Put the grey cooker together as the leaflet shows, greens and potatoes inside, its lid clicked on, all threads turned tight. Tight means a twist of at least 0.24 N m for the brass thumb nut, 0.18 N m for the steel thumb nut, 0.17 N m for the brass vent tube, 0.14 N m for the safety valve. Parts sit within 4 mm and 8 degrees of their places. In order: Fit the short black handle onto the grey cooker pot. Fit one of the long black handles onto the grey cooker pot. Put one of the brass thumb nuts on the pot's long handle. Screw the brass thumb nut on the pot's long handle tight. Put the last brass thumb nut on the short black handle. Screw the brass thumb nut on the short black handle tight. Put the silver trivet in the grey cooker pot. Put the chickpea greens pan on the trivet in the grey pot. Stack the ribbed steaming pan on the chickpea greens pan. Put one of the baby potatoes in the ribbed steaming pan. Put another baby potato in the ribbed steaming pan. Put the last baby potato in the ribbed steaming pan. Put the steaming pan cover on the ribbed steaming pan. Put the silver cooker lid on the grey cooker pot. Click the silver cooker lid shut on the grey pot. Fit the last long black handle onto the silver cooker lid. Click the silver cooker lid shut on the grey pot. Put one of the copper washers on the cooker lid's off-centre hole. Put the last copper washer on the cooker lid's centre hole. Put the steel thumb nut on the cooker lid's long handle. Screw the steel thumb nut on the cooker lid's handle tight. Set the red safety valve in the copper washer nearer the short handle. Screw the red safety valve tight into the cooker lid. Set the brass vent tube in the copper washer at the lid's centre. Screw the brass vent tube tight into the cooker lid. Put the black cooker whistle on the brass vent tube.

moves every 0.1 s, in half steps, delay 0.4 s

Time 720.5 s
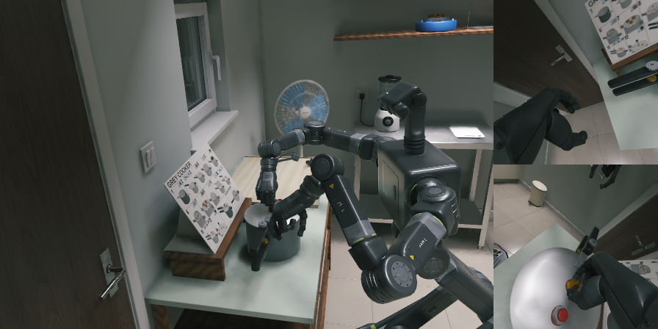C522 R512682585500600501473501404007t515531624i515563625m506544569r490540561l479540555e566638668 L521652490501600500600499505045t515483624i524424625m506423626r490459566l479461560e575656440

R500498502500592500500t502512497i502486496m500501498r499501499e477464465
R502498502500602500500i502487496r499501499
R502498502502610500500t501512496
R500498502502612500500t500511497i501488497r500501499e447474414
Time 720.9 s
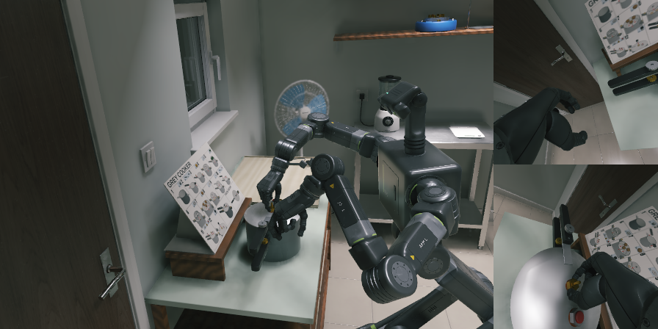C522 R512682585500600500422500438008t515531624i516564625m507544565r491541558l478541553e568630670 L521652490501600500600499505045t515483624i524424625m506423626r490459566l479461560e575656440

R500498502502614500500t500510497r500501499
R501498504502614500500t501513496i502487496e453488403
R501498504502612500500t501512496i502489496e465476402
R503500505502610500500t501511497i502490497e481448399
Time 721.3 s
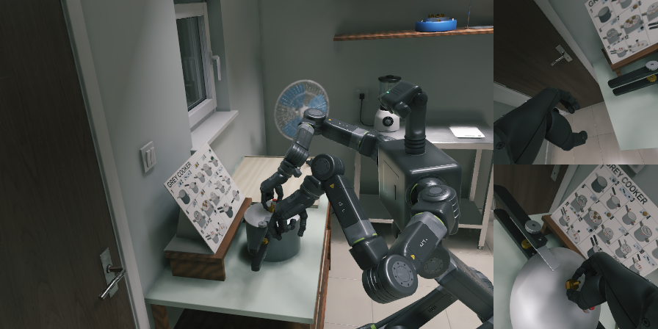C522 R512682585500600500400500503009t516531624i516564625m507545563r490542557l478542551e562624660 L521652490501600500600500505045t515483624i524424625m506423626r490459566l479461560e575655440

R503498505502612500500e494434394
R503496505500612500500t502517495i502486496e492464408
R502496502500590500500t501509498i501493498
R502498502500548500500t500500499i499500500
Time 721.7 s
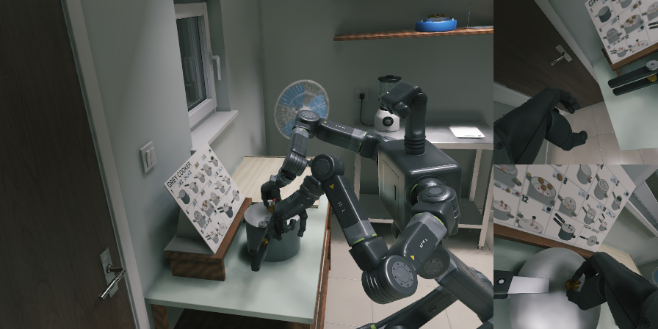C522 R511682585500600500432500573009t515529624i516563625m507545563r490543556l478542551e553620641 L521652490501600500600499505045t515483624i524424625m506423626r490459566l479461560e575655440

R503496505500506500500t500499500i499501500
R504496503500472500500t501498500i500502500e507488509
R502498500498440500500t501499500i500502500
R502498500498408500500t500498500i500503500
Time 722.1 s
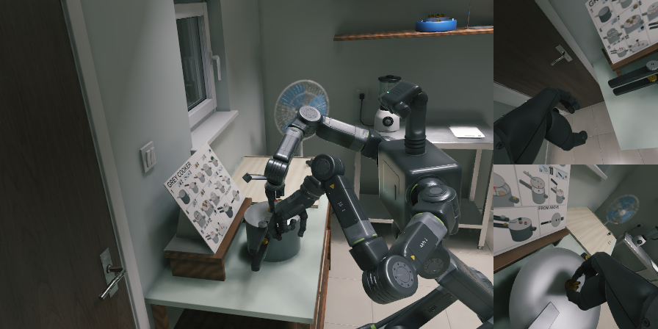C522 R512682585500600500500500600009t515530624i516563625m507545563r490543556l478542551e551612624 L521652489501600500600500505045t515483624i524424625m506423626r490459566l479461560e575655440

R502498502500386500500t500497500i500503500e527476568
R502498502500378502500
R504498501498376500500e539492596
R504498501498376500500t500499500i500501500m500499503r500499502l500499502
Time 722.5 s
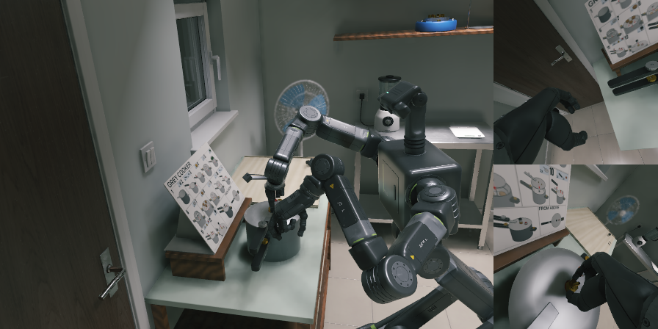C522 R512682586500600500486500599013t515527624i516565625m507545563r490543556l478542551e552611625 L521652490501600500600499505045t515483624i524424625m506423626r490459566l479461560e575655440

R504498501498380500500i500502500m500499507r500499504l501498503
R504498501498386500500i499502500m500498507r500497505l501498505e545532597
R502498502498394502500m500500506r500499506l500499504e546520577
R502496502498406502500m500500505
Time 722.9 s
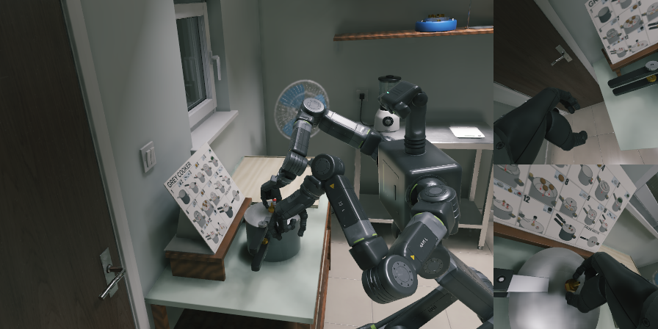C522 R512682585501600500417500556017t515524624i516568625m507545563r490543556l478542551e558608642 L521652490500600500600500505045t515483624i524424625m506423626r490459566l479461560e575655440

R500496502498418502500i500501500m500500502r500501503l500500502
R500498500496424499500m500500502r500500502
R500500502498424500500r500500502l501500502
R500498502498424500500e491566519
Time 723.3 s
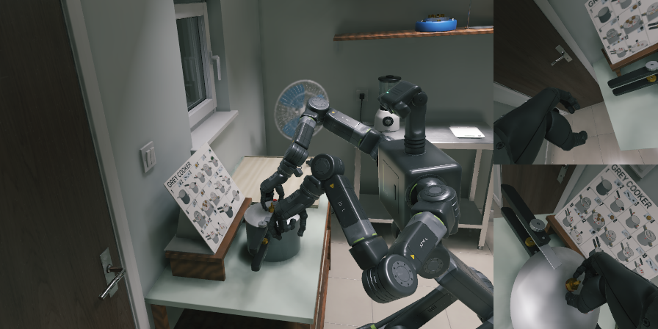C522 R512682585501600501403501478018t515523624i515570625m507543570r490540562l479539556e567612661 L521652490501600500600499505045t515483624i524424625m506423626r490459566l479461560e575655440

R502496500498424500500e484584514 Le502496498
R502498502498416500500l500500501e470598496
R502500502500406500500e459592474
R502498502498420502500
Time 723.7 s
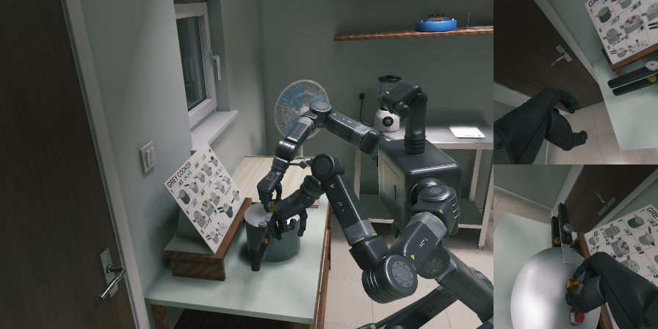C522 R512682585500600501430501429018t515523624i515571625m507543574r490540565l478539558e570619668 L521652490501600500600499505045t515483624i524424625m506423626r490459566l479461560e575655440

R502496498498456502500
hold
R504498501
hold
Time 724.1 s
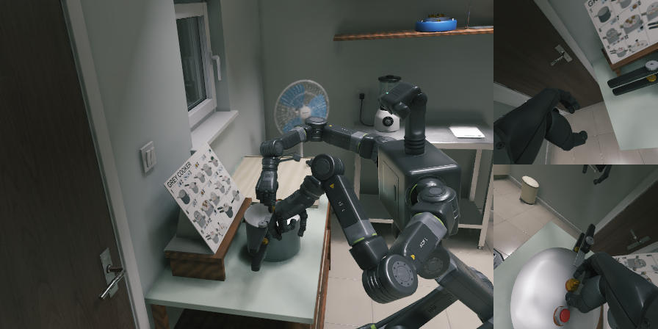C522 R512682586501600500481501402019t515523624i515571625m507543574r490540566l479539559e565637667 L521652490501600500600499505045t515483624i524424625m506423626r490459566l479461560e575655440

hold
hold
hold
hold
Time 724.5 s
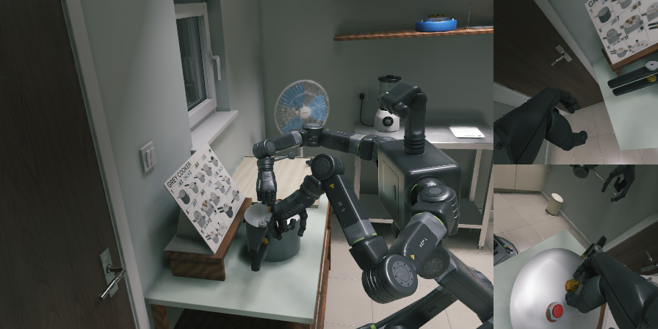C522 R512682585500600499500499400019t515523624i515571625m507543574r490540566l479539560e562640665 L521652490500600500600500505045t515483624i524424625m506423626r490459566l479461560e575655440

hold
R502498500500496500500t500504500i500496500
R502500500500492500500
Rt500504500i500496500
Rt500503500i500495500
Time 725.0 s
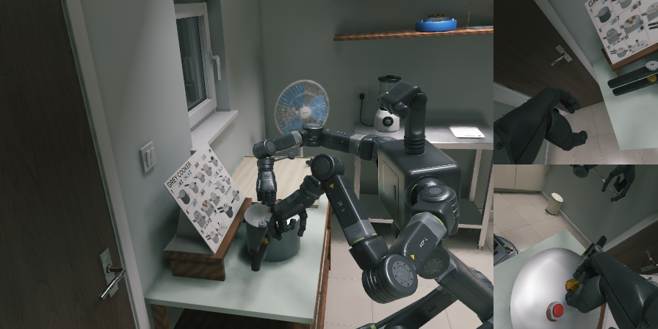C522 R512682586500600500500500400019t515523624i515571625m507543574r490540566l479539560e562640665 L521652490501600500600499505045t515483624i524424625m506423626r490459566l479461560e575655440

Rt500503500
Rt500503500i500495500
Rt500503499i500495499
Rt501515496i502484495m500501498r500500498l500500498
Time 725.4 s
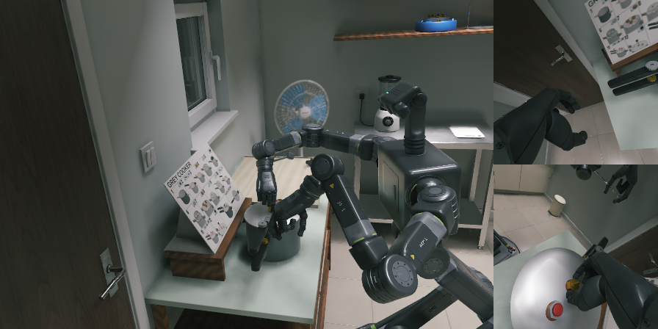C522 R512682586500600500504500400013t515527624i515567625m507543574r490540566l479539560e562640664 L521652490501600500600499505045t515483624i524424625m506423626r490459566l479461560e575655440

Rt503525490i505474489m500500497r500500497
Rt503528488i505471487m500500497l501500497
R504498503500502500500t503529489i504471487m500500497r500500497
R506496501500508500500t506528489i500471487m500500497r500500497l501501498
R504496501502516500500m500500497l501501498
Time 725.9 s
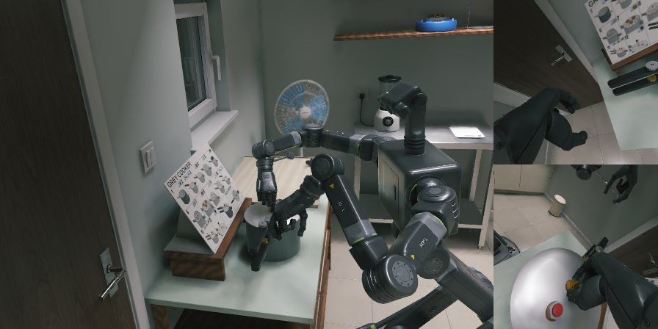C522 R512682585500600500504500400008t515530624i515564625m507544573r490541565l478539559e562640664 L521652490501600500600499505045t515483624i524424625m506423626r490459566l479461560e575655440

R500498502500520500500i505473488m500500497r500500497l500500498
R500498502500522500500t507525491i504475490m500500497l500500498
R502498502500524500500t506523492i504478491m500500497r500501497l500500498
R502498502500522500500t505521493i503479492m500500497l500501498
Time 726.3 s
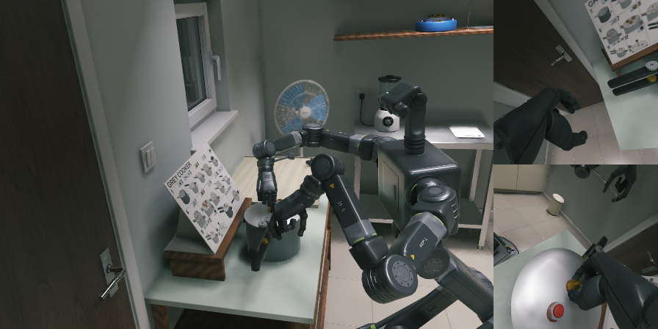C522 R512682585500600500500500400007t513531624i515563625m507543569r490540561l479540556e562640665 L521652490500600500600500505045t515483624i524424625m506423626r490459566l479461560e575655440

R504498501500522500500t504519493i500480492m500501498r500501498l500501498
R504498501500522500500t505519494i502481493
R504498501500522500500t505518494i502481493m500501499r499501499l500501499
R502498502500522500500t505520493i503479492
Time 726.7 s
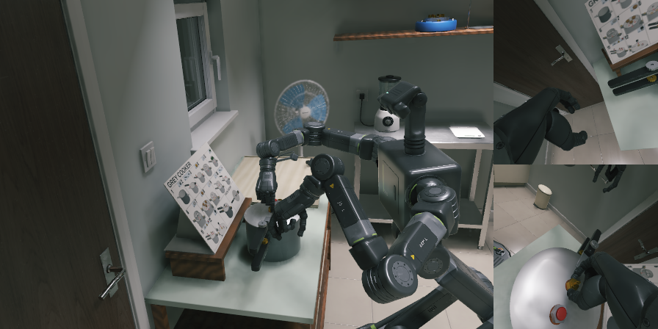C522 R512682585500600500484500401007t514531624i517563625m507544565r490541558l479540553e564639667 L521652490501600500600499505045t515483624i524424625m506423626r490459566l479461560e575655440

R502498502500522500500
R502496500500522502500t505522492i503477491r500501499e509484507
R502496502500522502500t506524491i504476490
R502498502500522500500
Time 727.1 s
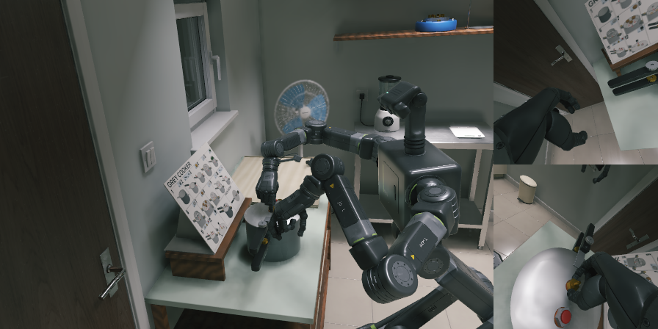C522 R512683585501600500469500405008t514531624i516563625m507545563r490542557l478542551e566638669 L521652490501600500600499505045t515483624i524424625m506423626r490459566l479461560e575655440

R502498502500522500500
R502498502500522500500
R502498502500522500500
R502496502500524500500
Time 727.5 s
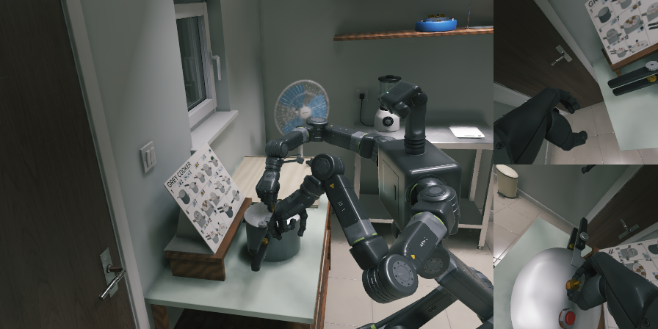C522 R512682585500600500455500411008t514531624i515563625m507545563r490543556l478542551e568636670 L521652490501600500600500505045t515483624i524424625m506423626r490459566l479461560e575655440

R502498502500524500500
R502498502500524500500
R502496502502522500500t508523492i503477491
R502498502502522500500
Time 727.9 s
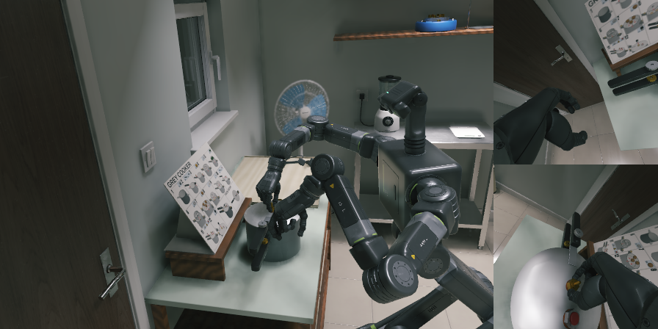C522 R512683585500600500442500419008t514531624i516563625m507545563r490543556l478542551e568634671 L521652490501600500600499505045t515483624i524424625m506423626r490459566l479461560e575655440

R502498502500522502500
R501498504500524502500t510523492i504479492
R501498504500524500500e497488494
R502498502500522500500t510521493i503480493
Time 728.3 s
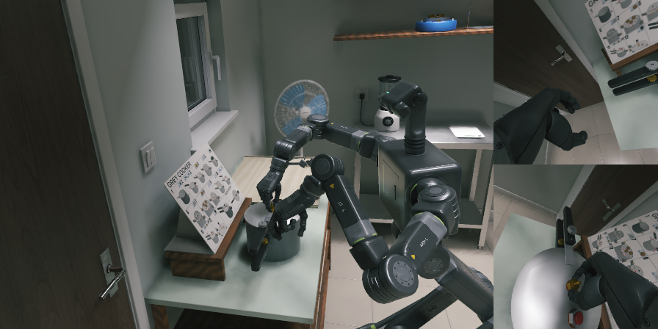C522 R512682585500600500430500429008t513531624i515563625m507545563r490543556l478542551e569633671 L521652490501600500600499505045t515483624i524424625m506423626r490459566l479461560e575655440

R502498502500522500500
R502498502502524500500t511522492i501478492
R502498502502524500500
R501498504500524500500t513521493i503480493
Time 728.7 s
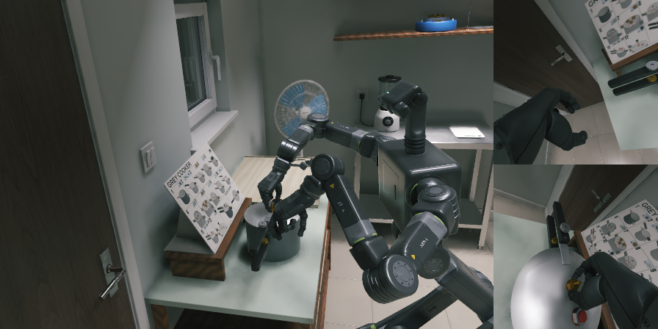C522 R512682585500600500419500441008t512531624i517563625m507545563r490543556l478542551e568631670 L521652490501600500600499505045t515483624i524424625m506423626r490459566l479461560e575655440

R501498504500522500500t513520494i503482494
R501498504500516500500t513519494i502483494
R502498502t513518494
Rt513517495i501484495
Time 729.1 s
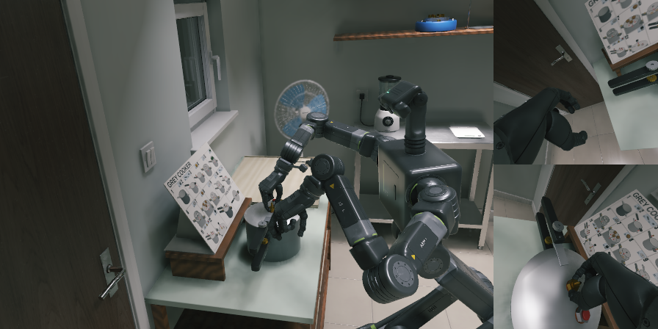C522 R512682585500600500411500454008t511531624i515563625m507545563r490543556l478542551e567630669 L521652490501600500600499505045t515483624i524424625m506423626r490459566l479461560e575655440

hold
Rt513518494
Rt507509498i501492498
Rt499500500i499500500
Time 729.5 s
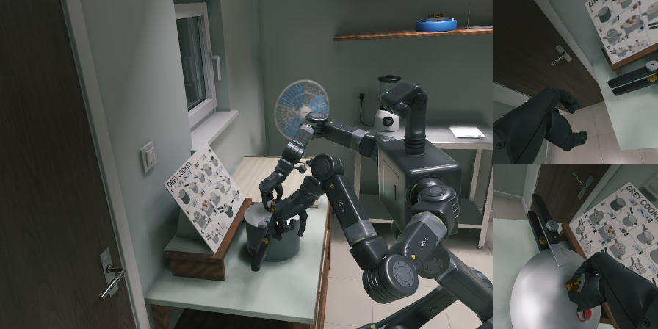C522 R512682585500600500408500461009t512530624i516563625m507545563r490543556l478542551e566630668 L521652490501600500600499505045t515483624i524424625m506423626r490459566l479461560e575655440

Rt500499500i500501500
Rt500498500i499501500
Rt501498500i500501500
Rt501497500i500502500
Rt502492500i500508499m500499504r500500503l501498502
Rt503493500i500509499m500498507r500499504l500499503
Ri500506499m500498507r500498507l501498506
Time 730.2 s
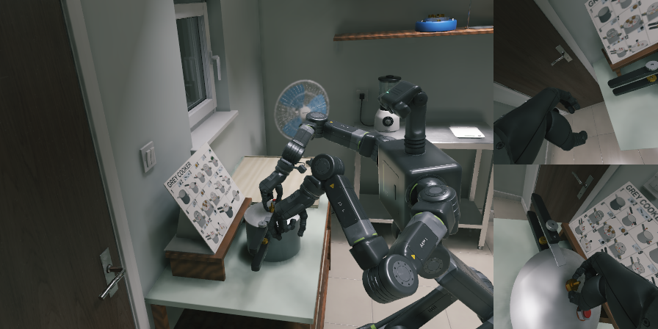C522 R512682585500600500408500462012t511528624i515566626m507545563r490543556l478542551e566630668 L521652490501600500600499505045t515483624i524424625m506423626r490459566l479461560e575655440

Ri500501500m499500506l500500504
R502490500t501499500m499501505r500501503l500500502
R502478500r500500502l500500502
R502462500r500500502
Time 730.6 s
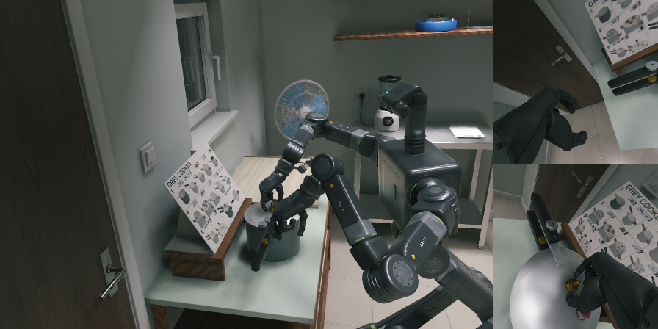C522 R512682585500600500407500462023t513521624i515574625m507543568r490542559l478540553e566630668 L521652490501600500600499505045t515483624i524424625m506423626r490459566l479461560e575655440

R502450500r500499503e505474497
R502446500r500499501l500500501e505470495
R502456500r500499501
R502474500
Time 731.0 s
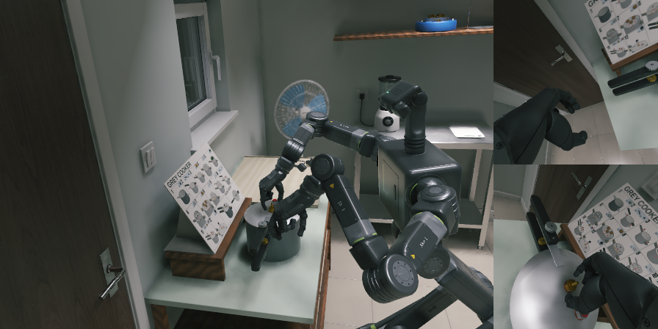C522 R512680585500600500407500462024t515520624i515574625m506544574r490541564l478540558e567629668 L521652490501600500600499505045t515483624i524424625m506423626r490459566l479461560e575655440

R502486500l501499501
hold
hold
hold
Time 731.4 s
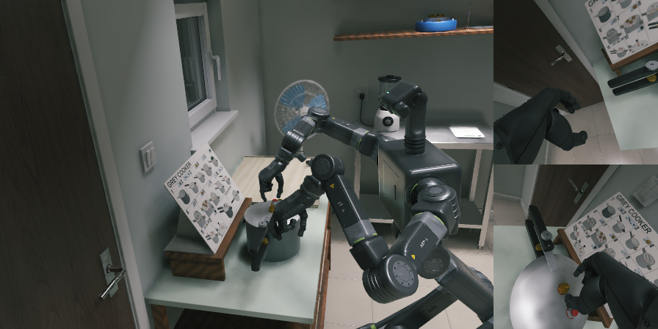C522 R512671585500600500407500462024t515520624i515574625m506544574r490540566l478540559e568624667 L521652490501600500600499505045t515483624i524424625m506423626r490459566l479461560e575655440

Ri500501500m500500501
Rt500492502i501509502m500501511
Rt500481502i502517502m499513534
Rt500473499i504522500m498541547
Rt501477497i506521497m501554537
Ri506514497m502548516
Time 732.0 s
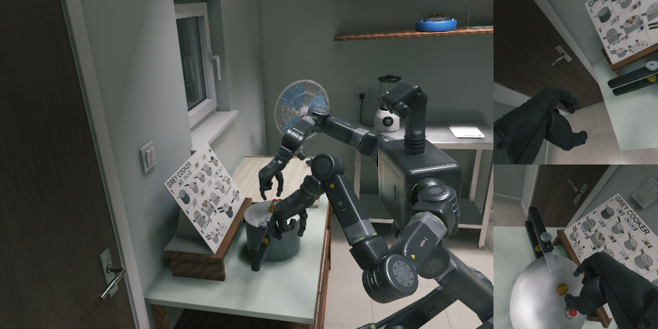C522 R512670585500600500407500462025t515519624i516575625m506543575r490540566l479539560e568624667 L521652490501600500600499505045t515483624i524424625m506423626r490459566l479461560e575655440

Rm502527502
hold
hold
hold
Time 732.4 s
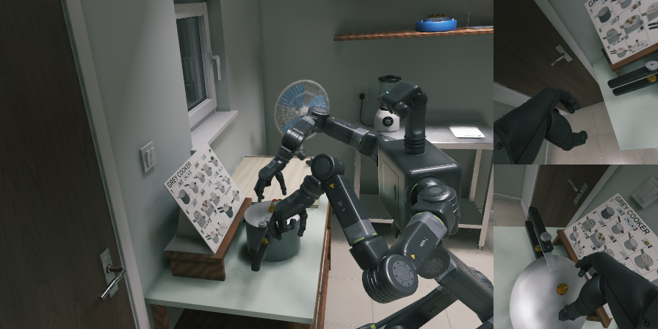C522 R512670585500600500407500462088t515492624i521601625m505589625r490540566l479539560e568624667 L521652490501600500600499505045t515483624i524424625m506423626r490459566l479461560e575655440

hold
R507502519500504500500t500509501i500492501m500495500
R513506538500508500500t500515501i500486501m500490500
R521512565500514500500t499515501i500486501m500488500
R529516587500520500500t499513500i500488500m500488500
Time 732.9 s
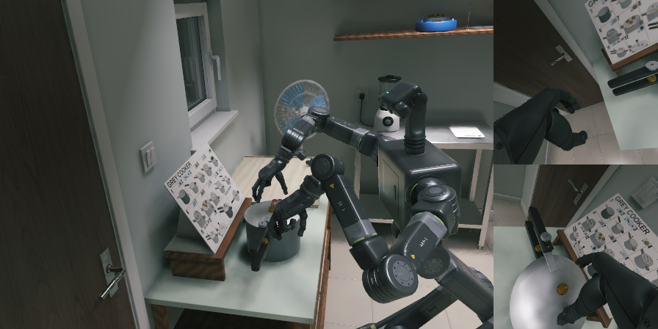C522 R512670585500600500407500462096t515488623i523605624m506606625r490540566l479539560e568624667 L521652490501600500600499505045t515483624i524424625m506423626r490459566l479461560e575655440

R533518601500524500500t500513500i500488500m500488500
R534520606500524500500t500507500i500489500m500488500e579524559
R534520606500524500500t500506500i500495500m500488500e584524554
R534520606502524500500t500504500i500496500m500495500
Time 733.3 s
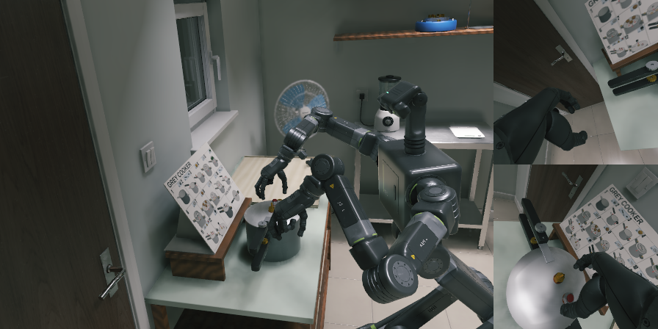C522 R515672595500600500405500469074t515503624i523591625m506595625r490540566l479539560e572625672 L521652490501600500600499505045t515483624i524424625m506423626r490459566l479461560e575655440

R534520606502524498500m500495500
R534520606502524498500t500499500i500499500m500499500
R534520606500524500500t500507499i500496499m500495499r500501499l500500499
R536522606500524500500t500501500i500499500m500499500r500501500l500501500
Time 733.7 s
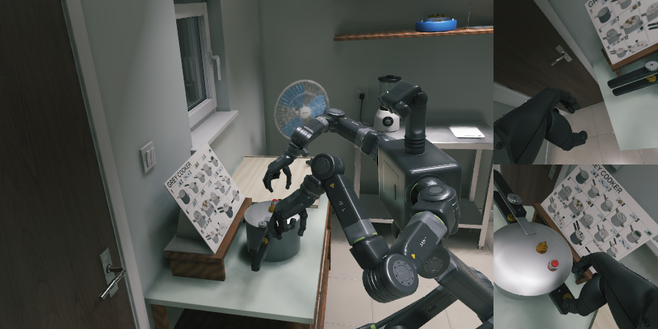C522 R521676616499600499401499486051t515513624i523579625m506580625r490540566l479539560e588631685 L521652490501600500600500505045t515483624i524424625m506423626r490459566l479461560e575655440

R536520606500524500500t500507499i500496499m500496499r500500499l500500499
R534520606502524500500t500498500i500501500m500501500r500500501l500500501
R532520605502526500500
R532520603500526498500m500502501e575528498
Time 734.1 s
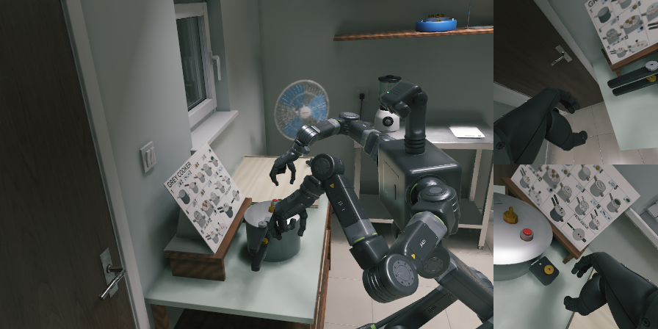C522 R528681639500600500400500503043t515518624i523576625m506576625r490540566l479539559e607639693 L521652490501600500600499505045t515483624i524424625m506423626r490459566l479461560e575655440

R532520605500524498500e570530493
R534520606500524500500e568526493
R532520603502524500500r500500499e558522490
R534522604502526498500
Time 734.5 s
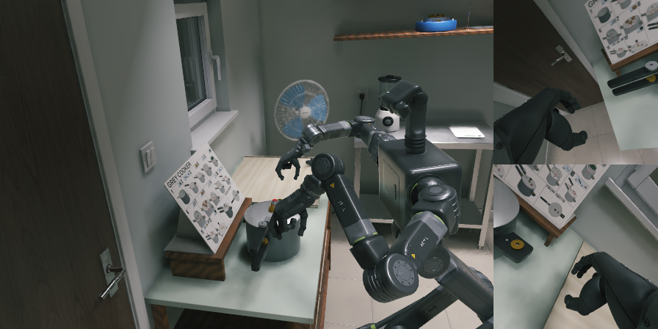C522 R535686660500600500402500521044t515518624i523576625m506576625r490540567l479539560e625645695 L522652490500600500600500505045t515483624i524424625m506423626r490459566l479461560e575655440

R532520603502526500500
R532520605502524500500
R532520605500524500500e532514490
R532520603500524500500
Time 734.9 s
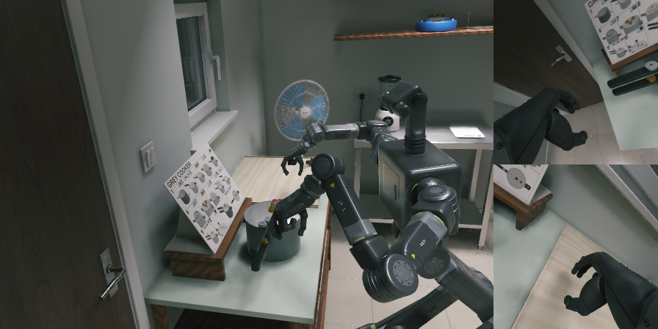C522 R542690683500600500407500537045t515517624i523576625m506577625r490540566l479539560e639651694 L522652490500600500600500505045t515483624i524424625m506423626r490459566l479461560e575655440

R534520606502526500500
R532520603502526500500
R532520603502524500500e502506498
R532520605500524500500
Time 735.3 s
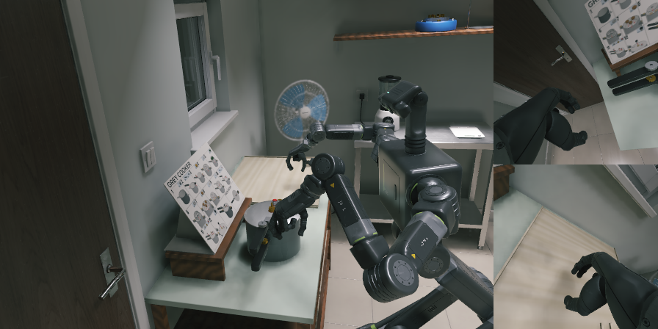C522 R548695705500600499415501553045t515517624i523576625m506577625r490540566l479539560e647653692 L522652490500600500600500505045t515483624i524424625m506423626r490459566l479461560e575655440

R532520605500526500500
R532520605502526500500
R532520603502524500500e483498504
R532520603502524500500e471498508
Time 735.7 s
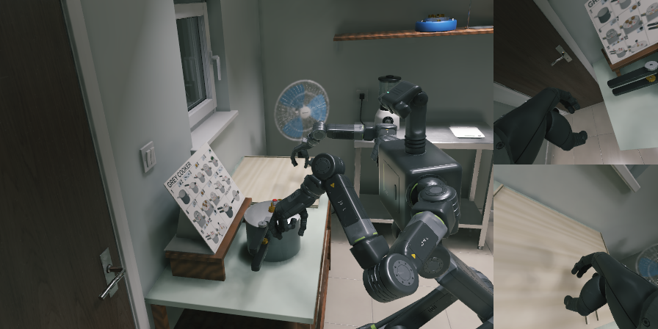C522 R555700727500600500426500567045t515517624i523576625m506577625r490540566l479539560e650654691 L522652490500600499600500505045t515483624i524424625m506423626r490459566l479461560e575655440

R530518603502524500500e462496509
R530518603502524498500
R529518597502524500500
R526518590502522500500
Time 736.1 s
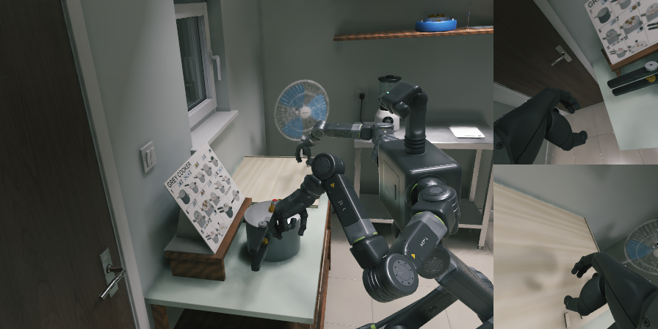C522 R562705749500600499439501579045t515517624i523576625m506577625r490540566l479539560e647653692 L522652490500600500600500505045t515483624i524424625m506423626r490459566l479461560e575655440

R521512569502518500500
R512504546502512500500
R505500521
hold
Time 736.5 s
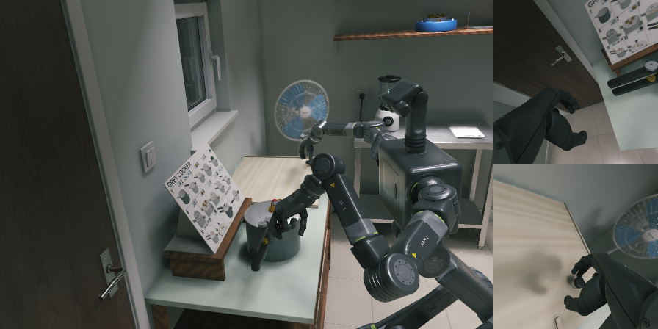C522 R569709770500600499454501589045t515517624i523576625m506577625r490540566l479539560e638651694 L522652490500600499600500505045t515483624i524424625m506423626r490459566l479461560e576655440

R500498498502500498500
hold
R500496498
hold
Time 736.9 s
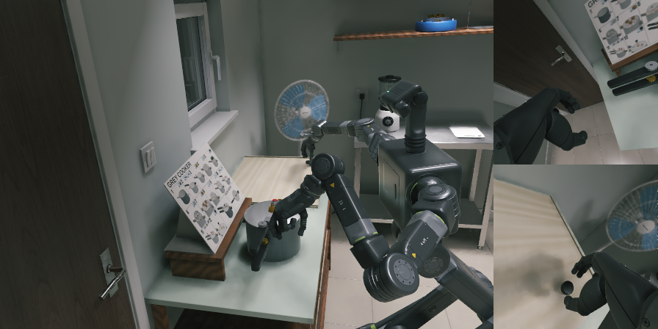C522 R571711779500600499460501592045t515517624i523576625m506577625r490540566l479539560e628648695 L522652490500600499600500505045t515483624i524424625m506423626r490459566l479461560e576655440

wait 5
R499496496
hold
hold
R501498496
hold
